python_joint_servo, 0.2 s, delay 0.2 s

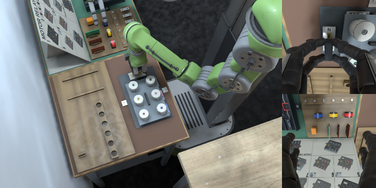R joints 22 -32 87 61 113 156 2, 415 -331 208, 0 0 -100, 0 100 0, 126, tips 18 -74 147, 18 74 147, -18 74 147, -18 -74 147. L joints -48 2 8 103 118 150 77, 324 -76 77, 0 1 -100, 1 100 1, 9, tips 18 12 146, 18 -14 146, -18 -13 145, -18 12 145. Torso joints 783. Base. Camera 513 488 1261, -13 -35 -93, -94 33 1
right.servo_j([0.376, -0.566, 1.520, 1.069, 1.977, 2.714, 0.033])
right.gripper.move(0.126)
right.move_thumb(0.018, -0.074, 0.147)
right.move_index(0.018, 0.074, 0.147)
right.move_middle(-0.018, 0.074, 0.147)
right.move_ring(-0.018, -0.074, 0.147)
left.servo_j([-0.846, 0.034, 0.143, 1.798, 2.064, 2.610, 1.336])
left.gripper.move(0.009)
left.move_thumb(0.018, 0.012, 0.146)
left.move_index(0.018, -0.014, 0.146)
left.move_middle(-0.018, -0.013, 0.145)
left.move_ring(-0.018, 0.012, 0.145)
torso.move(0.783)
base.move(0.000, 0.000, 0.000)

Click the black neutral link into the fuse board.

right.servo_j([0.377, -0.568, 1.521, 1.070, 1.978, 2.714, 0.032])
left.servo_j([-0.845, 0.037, 0.116, 1.802, 2.114, 2.554, 1.382])
left.gripper.move(0.000)
left.move_thumb(0.018, -0.011, 0.134)
left.move_index(0.018, 0.019, 0.127)
left.move_middle(-0.018, 0.018, 0.127)
left.move_ring(-0.018, -0.019, 0.127)
